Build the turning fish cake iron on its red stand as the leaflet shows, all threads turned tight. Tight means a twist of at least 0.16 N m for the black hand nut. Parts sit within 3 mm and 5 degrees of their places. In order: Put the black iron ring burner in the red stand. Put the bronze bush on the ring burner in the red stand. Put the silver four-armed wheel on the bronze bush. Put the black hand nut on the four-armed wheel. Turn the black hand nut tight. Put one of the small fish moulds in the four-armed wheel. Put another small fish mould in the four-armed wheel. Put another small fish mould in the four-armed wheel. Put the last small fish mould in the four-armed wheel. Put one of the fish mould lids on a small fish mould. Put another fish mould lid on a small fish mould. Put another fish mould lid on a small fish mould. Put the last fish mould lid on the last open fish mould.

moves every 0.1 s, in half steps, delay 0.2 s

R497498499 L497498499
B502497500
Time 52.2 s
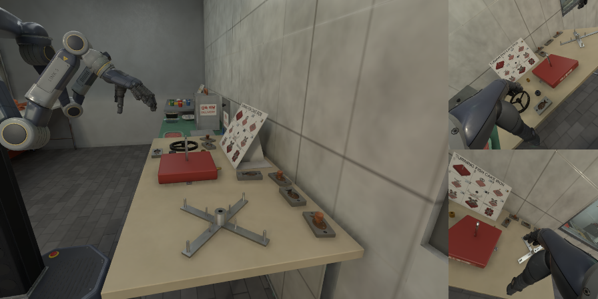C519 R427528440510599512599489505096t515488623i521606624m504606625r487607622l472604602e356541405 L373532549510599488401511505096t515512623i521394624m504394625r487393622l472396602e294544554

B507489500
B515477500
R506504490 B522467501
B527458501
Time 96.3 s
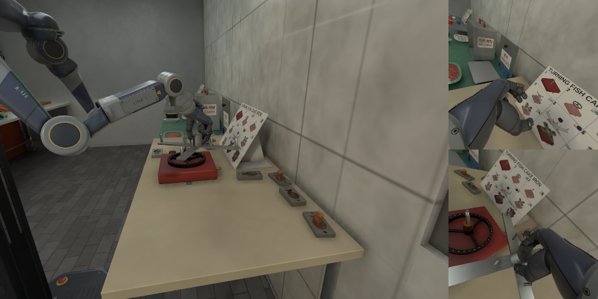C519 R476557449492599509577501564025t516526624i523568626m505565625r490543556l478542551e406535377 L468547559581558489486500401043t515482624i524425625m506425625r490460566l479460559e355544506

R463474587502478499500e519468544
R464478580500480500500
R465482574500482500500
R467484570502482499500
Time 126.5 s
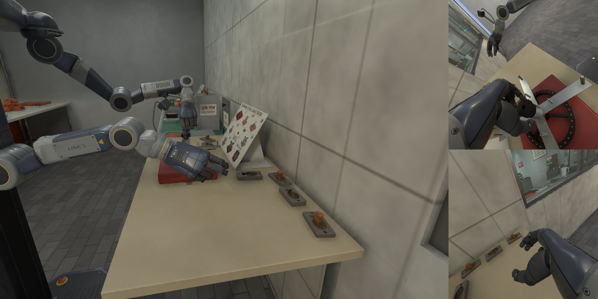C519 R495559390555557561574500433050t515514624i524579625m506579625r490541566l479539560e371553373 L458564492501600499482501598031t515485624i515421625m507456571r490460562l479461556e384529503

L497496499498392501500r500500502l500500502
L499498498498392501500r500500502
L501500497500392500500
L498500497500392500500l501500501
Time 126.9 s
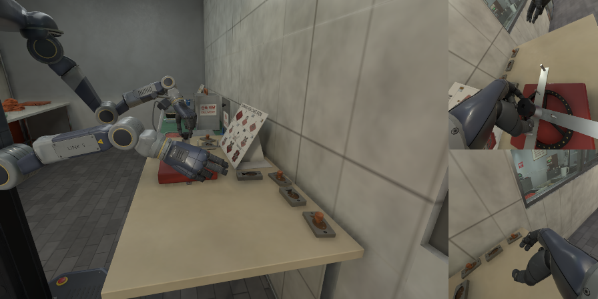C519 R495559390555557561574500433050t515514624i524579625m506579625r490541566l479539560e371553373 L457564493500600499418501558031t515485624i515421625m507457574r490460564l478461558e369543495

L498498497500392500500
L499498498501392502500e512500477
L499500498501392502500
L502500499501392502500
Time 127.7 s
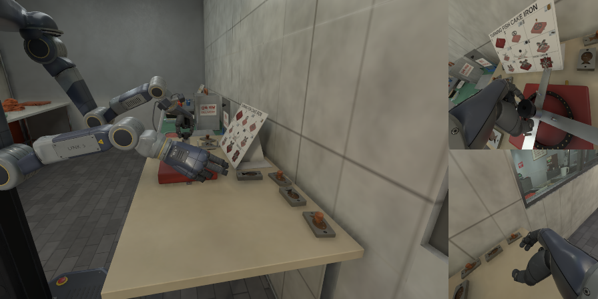C519 R495559390555557561574500433050t515514624i524579625m506579625r490541566l479539560e371553373 L458564493501600498447499415031t515485624i515421625m507457574r490460566l479461560e371545481

L498496497500416504500t501492499i501507499m500500499r500500499l500500499
L498496497501460502500t501487498i501510498m500500497r500500497l500500497
Lt501482497i502517496l501500497
Lt501485497m500500497r500500497
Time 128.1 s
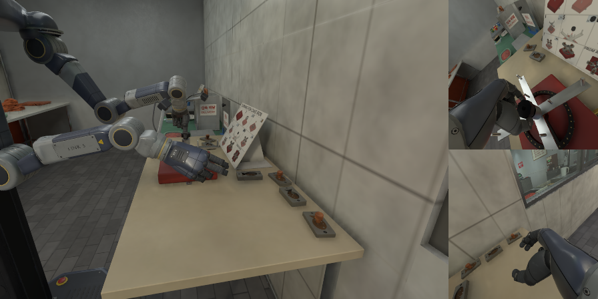C519 R495559390555557561574500433050t515514624i524579625m506579625r490541566l479539560e371553373 L458564492501600499519499402024t515481624i515426625m507457574r490460566l479461559e387534474

L496498500t502484497i502516497m500500497r500500497l501499498
L497498502500524500500m500500497l500500498
L497500502500568500500m500500497r500500497l500500498
L497500502500598500500t500483496m500500497l500500498
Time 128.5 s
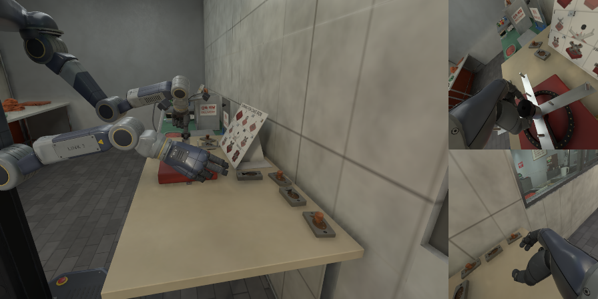C519 R495559390555557561574500433050t515514624i524579625m506579625r490541566l479539560e371553373 L458564492501600499524499403020t515478624i516429625m507457570r490460562l479461556e388533473

L496500500502608499500m500500497r500499497l500499498
L497500499501608497500e426540537
L498500501501608497500m500499498r500499498l500499498
L497500502502608499500
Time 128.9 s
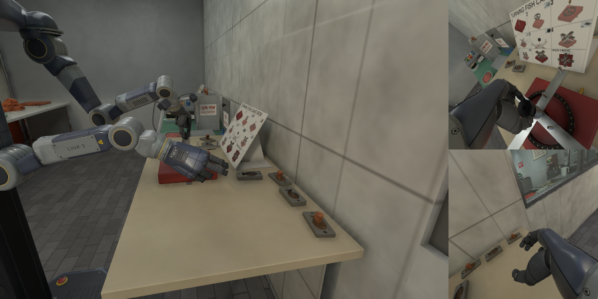C519 R495559390555557561574500433050t515514624i524579625m506580625r490541566l479539560e371553373 L458564492500600499461499408020t516478624i516429625m507457566r490460559l479460553e375543479

L496500500502610499500
L497500502499610498500m500499498r499499499l500499499
L497500502499608498500
L497500502499608498500
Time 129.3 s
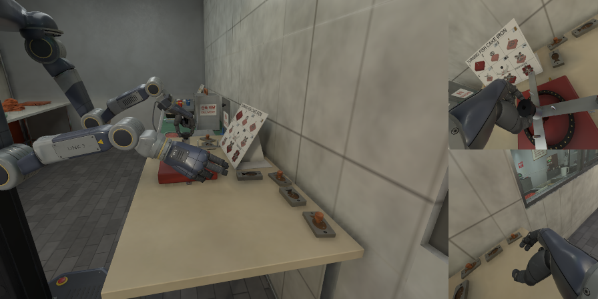C519 R495559390555557561574500433050t515514624i524579625m506579625r490541566l479539560e371553373 L458564492500600500406500465020t516477624i516429626m507456564r490459557l478459551e363548485

L498500501499608498500t500485497i502517496r500498499
L498500501499610498500
L498498501499610498500
L498498501500608500500t500492498i501509498r500501500
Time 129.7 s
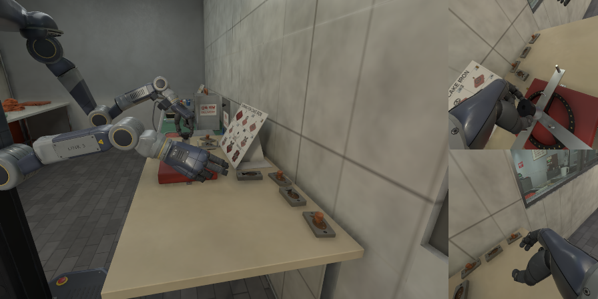C519 R495559390555557561574500433050t515514624i524579625m506579625r490541566l479539560e371553373 L458564492500600500410500544020t516477624i515428626m507455562r490458556l478458551e367545493

L498500501500608500500t500500499i500501500
L496498500497584499500t500502500i500499500
L496498500497542499500t499503500i500498500
Lt499504500i500497500
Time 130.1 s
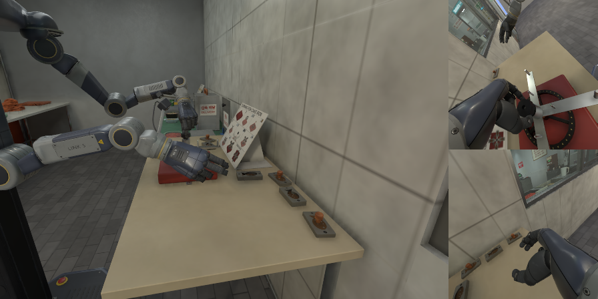C519 R495559390555557561574500433050t515514624i524579625m506579625r490541566l479539560e371553373 L458564492501600500471500596021t516477624i515428626m507455562r490458556l478458551e381531503

Lt499506500i500494500m500501503r500501502l500501501
L497498499m500501506r500501503l500501503
Li500498500r500501507l501502506
Lm500500506r500501506
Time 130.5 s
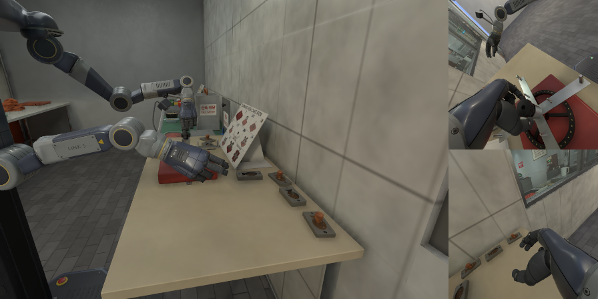C519 R495559390555557561574500433050t515514624i524579625m506579625r490541566l479539560e371553373 L458564492501600499489501599028t515482624i515423626m507455563r490458556l478459551e385527504

L499498498501478502500m500500506r500500503
L497498499501438502500r500500502l500500502
L496500500500410500500m500500503r500500502
L496498500498402501500l500500502
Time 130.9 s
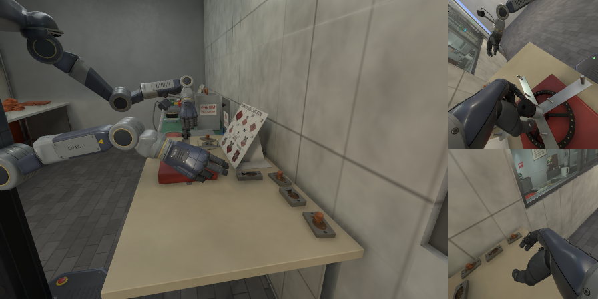C519 R495559390555557561574500433050t515514624i524579625m506580625r490541566l479539560e371553373 L458564492501600499483501598031t515485624i515421626m507456571r490460563l479461557e384528504

L497498499498402501500r500500502
L499498498500402500500
L500500496500402500500
L499500498500402500500
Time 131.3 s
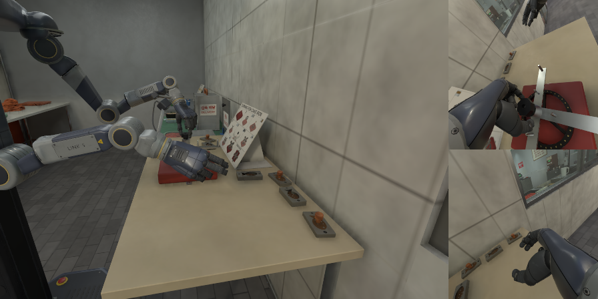C519 R495559390555557561574500433050t515514624i524579625m506580625r490541566l479539560e371553373 L457564493500600499423501563031t515485624i515421626m507456574r490460565l478461559e370542497

L499498498498402501500
L499498498498402501500
L499500498501402502500
L499500498501400502500
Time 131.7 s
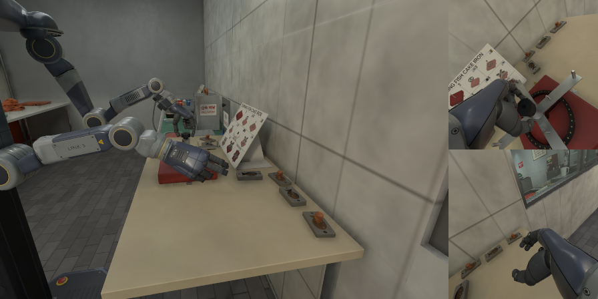C519 R495559390555557561574500433050t515514624i524579625m506579625r490541566l479539560e371553373 L458564492501600498400501494031t515485624i515421626m507456574r490460566l478461559e362548487

L499500498501400502500
L499500498499402503500e563472484
L499500498499402503500
L499498498499400503500
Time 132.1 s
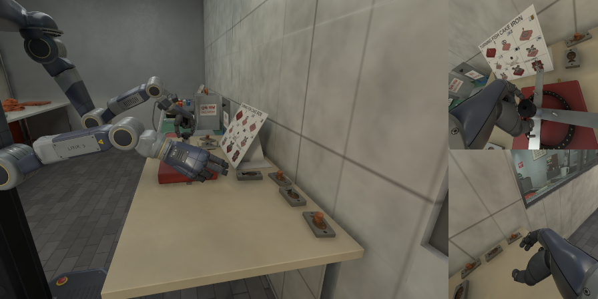C519 R495559390555557561574500433050t515514624i524579625m506579625r490541566l479539560e371553373 L458564493501600499431500428031t515485624i515421626m507456574r490460566l478461559e367547482

L499498498499400503500t500492500i500509499
L497498499499402503500t500498500i500503499
L496498498499424503500t500492500i500507499m500500499r500500499l501500499
L496498498501464502500t501487498i501511498m500500497r500500497l501500497
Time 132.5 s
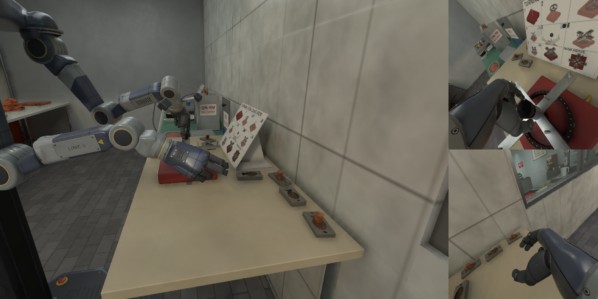C519 R495559390555557561574500433050t515514624i524579625m506579625r490541566l479539560e371553373 L458564493502600498498499400029t515483624i515423626m507456574r490460566l478461559e382538476

Lt501483497i502516497
L496498500500500500500m500500497r500500497l500500497
Lt501484496i502516496m500500497r500500497
L498498501500522500500t501483496m500500497l500499498
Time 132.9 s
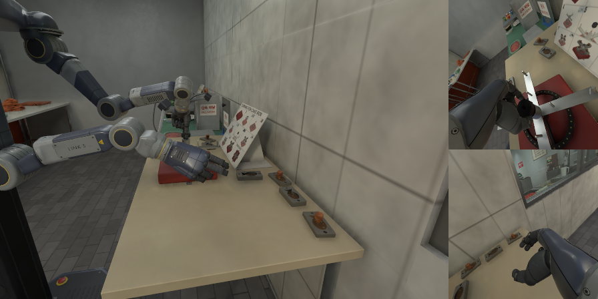C519 R495559390555557561574500433050t515514624i524579625m506579625r490541566l479539560e371553373 L458564492501600499532499405020t515478624i516429625m507456572r490460563l479461557e390532473

L498498501500562500500m500500497r500500497l501499498
L497498502499590498500m500500497l500499498
L497498502501598497500m500500497r500499497l500499498
L498498501502598499500
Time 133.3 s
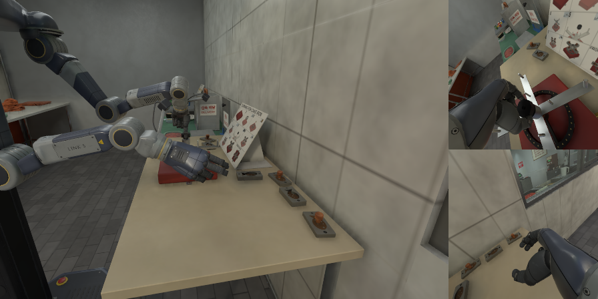C519 R495559390555557561574500433050t515514624i524579625m506580625r490541566l479539560e371553373 L458564492500600499512499401020t515478624i516429625m507456568r490460560l479460554e386536475

L498498501502598499500m500500497l500499498
L497498499501598497500m500499498r499499498
L497498499501598497500e450520530
L497498499499600498500
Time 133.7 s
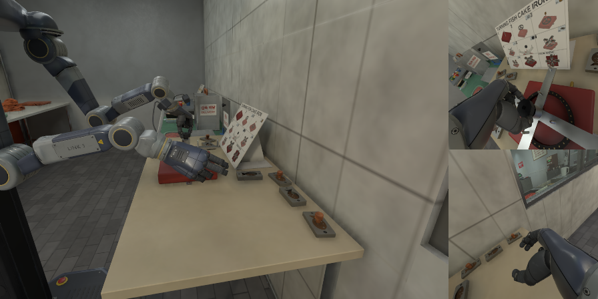C519 R495559390555557561574500433050t515514624i524579625m506579625r490541566l479539560e371553373 L458564492500600499441499419020t516478624i516429625m507456564r490459557l478459552e370545481

L497498502499600498500
L498498501501598497500
L498498501501598497500
L498498501499600498500
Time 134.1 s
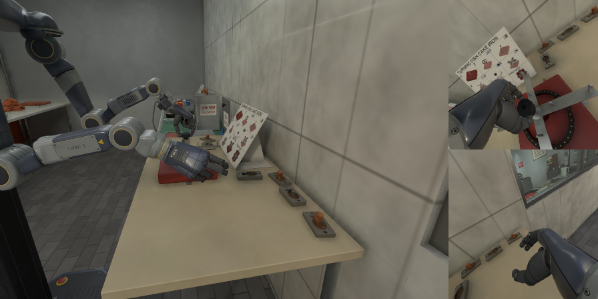C519 R495559390555557561574500433050t515514624i524579625m506579625r490541566l479539560e371553373 L458565492500600499402500480020t516477624i516429625m507455563r490458556l478458551e362548487

L498498501500600500500
L497498499500598500500
L497498499497598499500
L496498500497600499500t500492499i501508499
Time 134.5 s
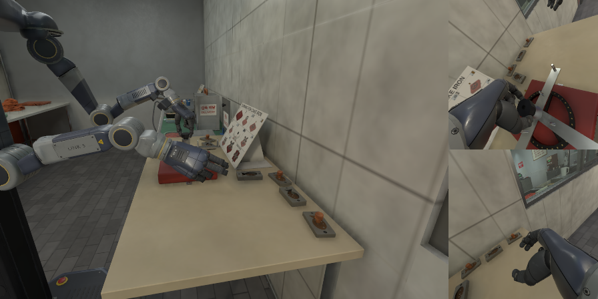C519 R495559390555557561574500433050t515514624i524579625m506579625r490541566l479539560e371553373 L458565492501600500415500552020t516477624i516429625m507455563r490458556l478458551e368544495

L496496500500600500500t501500500i501500500
L497496499500576500500t500502500i500499500
L497498499499536498500t500503500i500498500
Lt500504500i500497500
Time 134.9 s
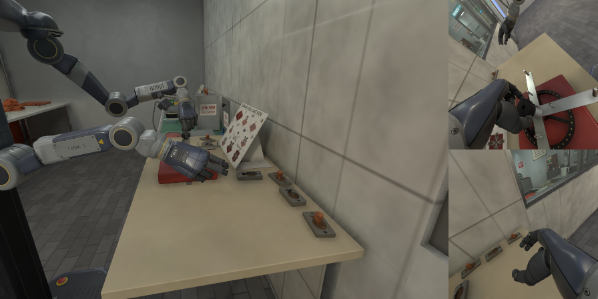C519 R495559390555557561574500433050t515514624i524579625m506579625r490541566l479539560e371553373 L458565492501600499473501596021t516477624i515427625m507455563r490458556l478458551e382531504

L496498500500500500500t499505500i500495500m500501503r500501502l500501501
Lt499505500i500497500m500501506r500501506l501503503
Lm500500506r500501505l500501504
Lm500500506l500501503
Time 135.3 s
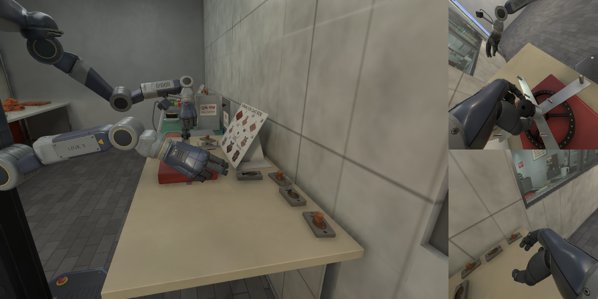C519 R495559390555557561574500433050t515514624i524579625m506579625r490541566l479539560e371553373 L458564492501600499488501599027t516482624i516423625m507455564r490458556l478458551e385527504

L499500498500476500500i500499500m500500505r500500502l500501505
L497500499500432500500r500500502l501501504
L496498500500400500500r500500502l501500504
L496498500498392501500m500500501r500500502
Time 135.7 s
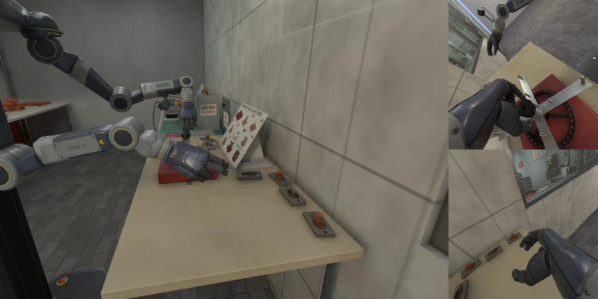C519 R495559390555557561574500433050t515514624i524579625m506580625r490541566l479539560e371553373 L458565492501600499481501598031t515485624i515422625m507456572r490459562l478461556e384529504

L498498497498390501500r500500502
L499498498498390501500r500500502
L499498498500392500500
L499500498501392502500
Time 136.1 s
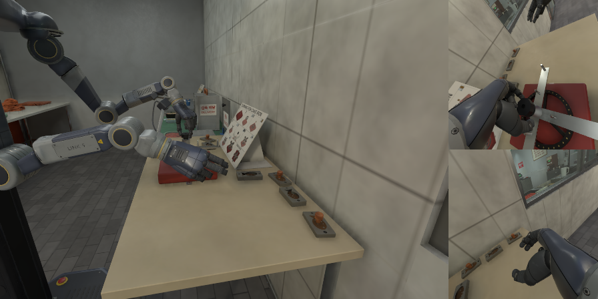C519 R495559390555557561574500433050t515514624i524579625m506579625r490541566l479539560e371553373 L457565493500600499417501556031t515485624i515421625m507456574r490459565l479461560e368543496

L500500496501390502500
L501500497501390502500
L499498498501390502500
L499498498501390502500
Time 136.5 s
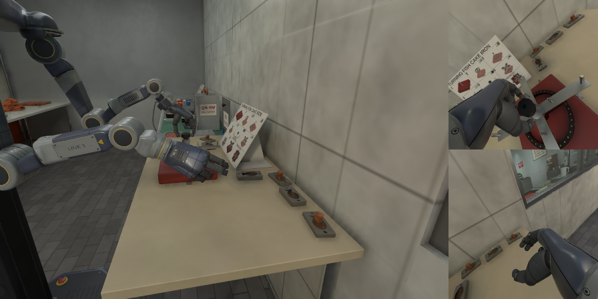C519 R495559390555557561574500433050t515514624i524579625m506579625r490541566l479539560e371553373 L457565492500600498403500477031t515485624i515421625m507456574r490460566l479461560e362548486

L499500498501390502500
L500500500499390503500e581456475
L499498498499390503500t500492500i500508500
L499496498499390503500t500488500i500512500
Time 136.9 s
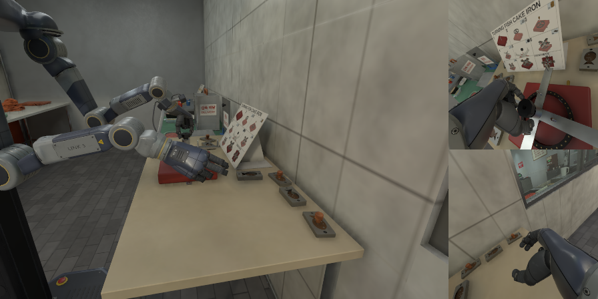C519 R495559390555557561574500433050t515514624i524579625m506579625r490541566l479539560e371553373 L458565493501600498451499413031t515485624i515421625m507456574r490460566l479461560e372545480

L498496497499416503500t500499500i500501500
L496496498501460502500t500497499i500501499m500500499r500500499l500500499
L496498500501490502500t501491498i501508498m500500497r500500497l500500497
Lt501482496i501518496l501500497
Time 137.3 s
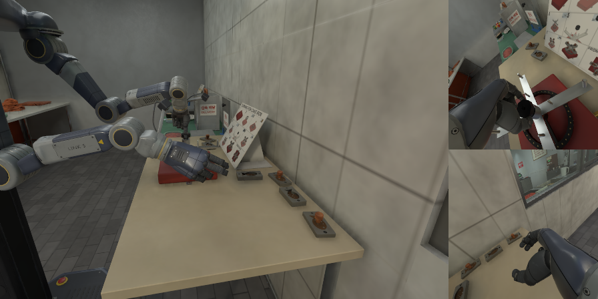C519 R495559390555557561574500433050t515514624i524579625m506580625r490541566l479539560e371553373 L458565492501600499524498403023t515479624i515428626m507456574r490460566l479461560e388533474

Lm500500497r500500497
L498498501500524500500t501483497i502515497m500500497r500500497l501499497
L498498501500568500500m500500497
L497498502499600498500m500500497r500500497l500500498
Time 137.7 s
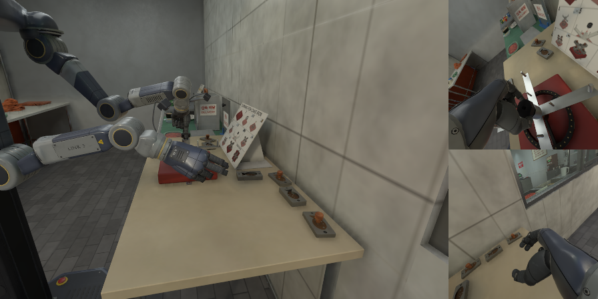C519 R495559390555557561574500433050t515514624i524579625m506579625r490541566l479539560e371553373 L458565492501600499528499404020t515478624i515430625m507456571r490460563l479461557e389532474

L497500502501610497500t501483496m500500497r500499497l500500498
L498500501501610497500
L497500499502610499500m500500497r500499498l500499498
L497500499502610499500
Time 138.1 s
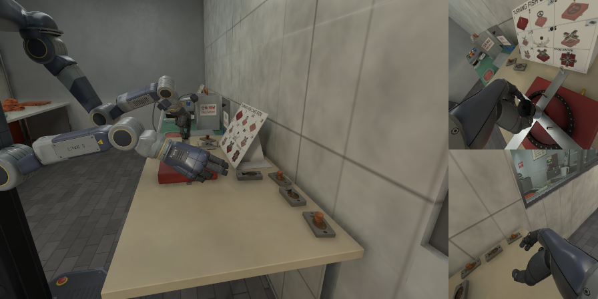C519 R495559390555557561574500433050t515514624i524579625m506579625r490541566l479539560e371553373 L458564492500600499465499406020t516478624i516429625m507456567r490459559l479460554e376543479

L498500501501610497500e458512532
L498500501499610498500t500484496m500499498r500499499l500499499
L496500500499610498500
L498500501499610498500
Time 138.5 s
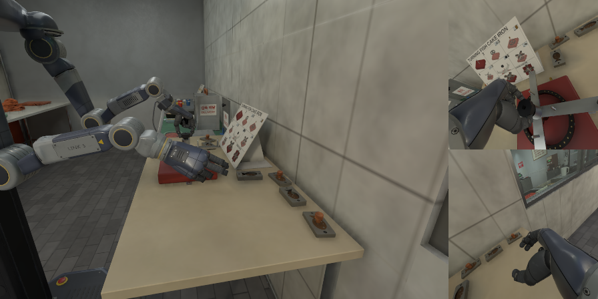C519 R495559390555557561574500433050t515514624i524579625m506579625r490541566l479539560e371553373 L458565492500600499407500463020t516477624i516429625m507456564r490459557l478459552e363548485

L498500501499610498500
L497498499499610498500
L497498499499610498500
L497498499498610501500t500492498i501509498
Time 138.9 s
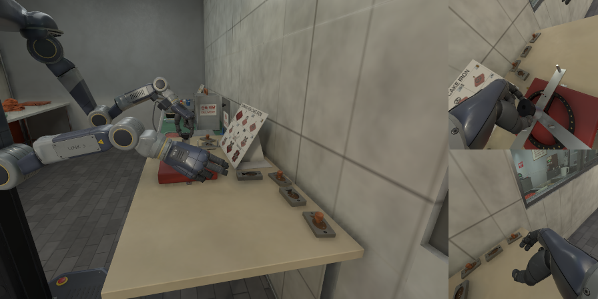C519 R495559390555557561574500433050t515514624i524579625m506579625r490541566l479539560e371553373 L458565492501600500410500543020t516477624i516428625m507455562r490458556l478458551e366545494

L497498499500610500500t501500500i501500500
L497498499499586498500t500502500i500499500
L497498499499542498500t500503500i500498500
L497498499500510500500t499503500i500497500
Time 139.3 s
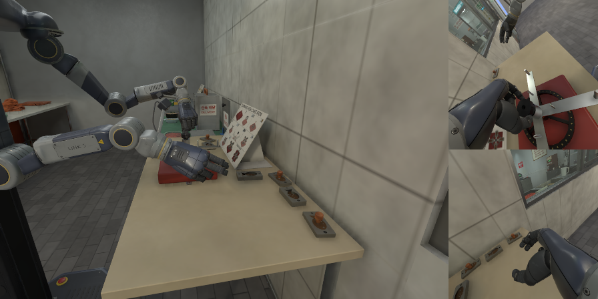C519 R495559390555557561574500433050t515514624i524579625m506579625r490541566l479539560e371553373 L458565492501600500471501596021t516477624i515427625m507455562r490458556l478458551e381531504

Lt499506500i500495500m500501503r500501502l500501501
Lm500501506r500501504l500500503
L497500499m500500507l500501504
Lm500500506r500501506l501503504
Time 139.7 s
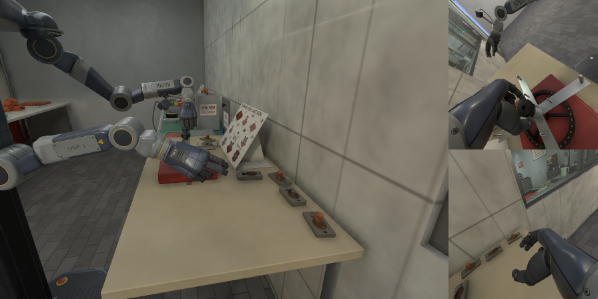C519 R495559390555557561574500433050t515514624i524579625m506579625r490541566l479539560e371553373 L458565492501600499489501599027t516481624i515423626m507455563r490458557l478459552e385527505

L497500499500476500500m499500505l501502504
L497498499500432500500m499501504r500501504l501501504
L497498499500400500500l500500502
L496498500498392501500r500500502l500500501
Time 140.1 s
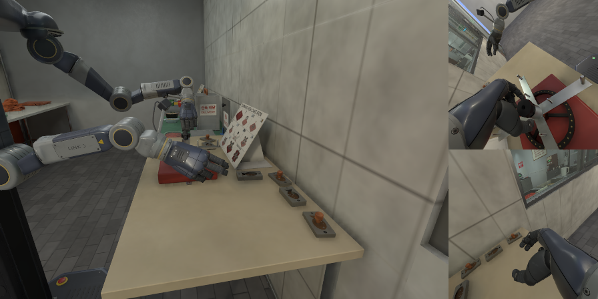C519 R495559390555557561574500433050t515514624i524579625m506579625r490541566l479539560e371553373 L458565492500600499482501598031t515485624i515421626m506456571r490460563l479461557e383528504

L497498499498390501500
L499498498500390500500
L501498497500392500500
L501500497498392501500
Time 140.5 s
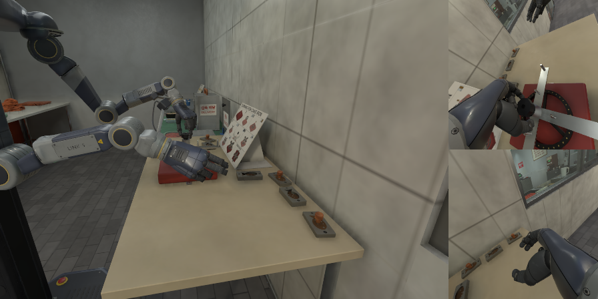C519 R495559390555557561574500433050t515514624i524579625m506580625r490541566l479539560e371553373 L457565493500600499418501557031t515485624i515421626m506457574r490460566l479461559e368543496

L499500498499390503500
L499498498501390502500
L499498498501392502500
L499500498501392502500
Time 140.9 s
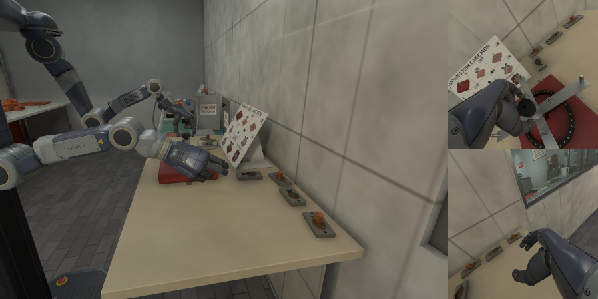C519 R495559390555557561574500433050t515514624i524579625m506579625r490541566l479539560e371553373 L457565493500600498402500478031t515485624i515421626m506457574r490460566l479461559e362548487

L499500498501390502500e569468480
L499498498501390502500
L499498498500390504500t500492500i500508500
L499498498500390504500t500488500i500512500
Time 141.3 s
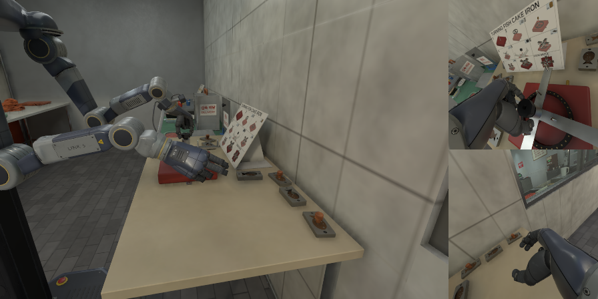C519 R495559390555557561574500433050t515514624i524579625m506579625r490541566l479539560e371553373 L458565492502600498450499414031t515485624i515421626m506457574r490460566l479461559e371545481

L498496497499416503500t500498500i500501500
L496496498501460502500t501495499i500502499m500500499r500500498l500499499
Lt502491498i501509497m501500497r500500497l501499498
Lt502482496i502518496l501499497
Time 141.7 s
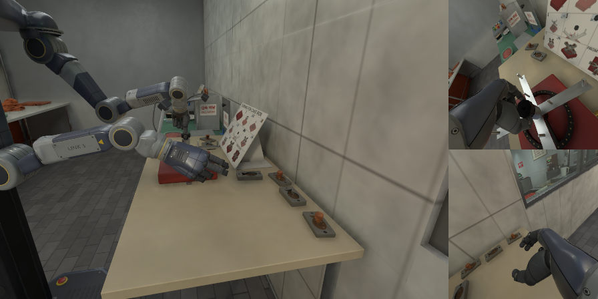C519 R495559390555557561574500433050t515514624i524579625m506580625r490541566l479539560e371553373 L458565492501600499523499403022t514479624i515428626m506457574r490460566l479461559e388534474

Lm500500497r500500497
Li501515497m500500497r500500497l500500498
L498498501500506500500m500500497r500500497l500500498
L498498501499544498500m500500497r500500497l500500498
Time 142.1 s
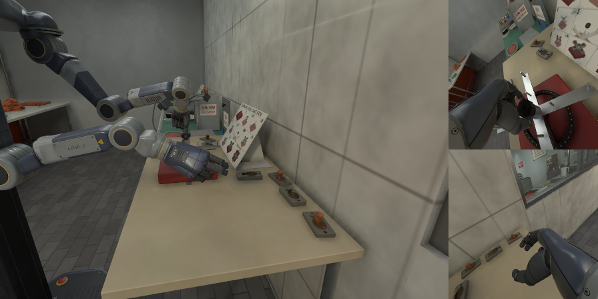C519 R495559390555557561574500433050t515514624i524579625m506580625r490541566l479539560e371553373 L458565492501600500527499404020t516478624i516430625m507457571r490460563l479460556e389533474

L498500501499586498500t501483496m500500497r500500497l500499498
L497498502500606500500
L496498500502610499500t500483496m500500497r499499498l500499498
L497500499501610497500
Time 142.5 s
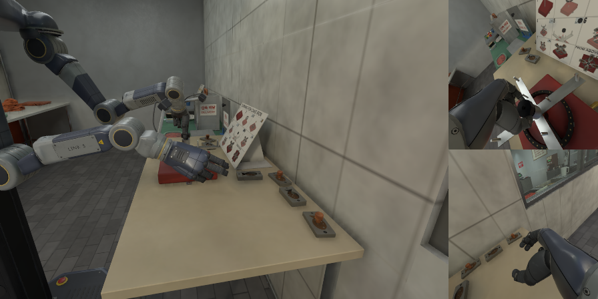C519 R495559390555557561574500433050t515514624i524579625m506579625r490541566l479539560e371553373 L458565492501600499494499400020t516478624i515429625m506457566r491460559l479460554e382539477

L497500499501610497500
L496498500501610497500t499484496m500499499r500499499l500499499e451518531
L497498502500608500500
L498500501500608500500
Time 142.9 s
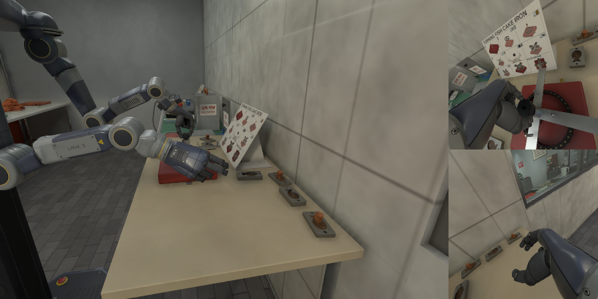C519 R495559390555557561574500433050t515514624i524579625m506579625r490541566l479539560e371553373 L458565492500600499423500437019t516477624i515429625m506457564r490459557l478459552e366547483

L498498501499610498500t498485497i503517496m500499500r500498499
L497498502499610498500
L498498501499610498500
L498498501499610498500
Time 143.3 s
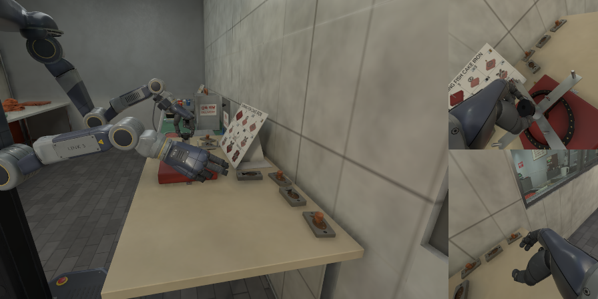C519 R495559390555557561574500433050t515514624i524579625m506579625r490541566l479539560e371553373 L458565492500600500401500514020t515477624i515428625m506456563r490458556l478458551e363547491

L498498501497610499500t500488497i501512497
L498498501498610501500t500496499i500504499
L497498499500602500500t500501500i500499500
L497498499500564500500t500502500i501498500
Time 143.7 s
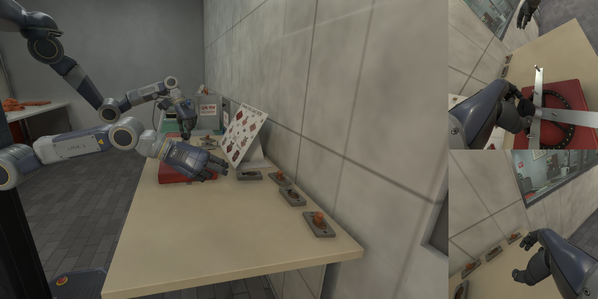C519 R495559390555557561574500433050t515514624i524579625m506579625r490541566l479539560e371553373 L458565492501600500443501582020t515477624i516428625m506455563r490457556l478458551e374538501

Lt499503500i500497500
L496498500498504501500t499504500i500497500
Lt500506500i500496500m500501505r500502504l501502503
Lm500502507r500501503l500501503
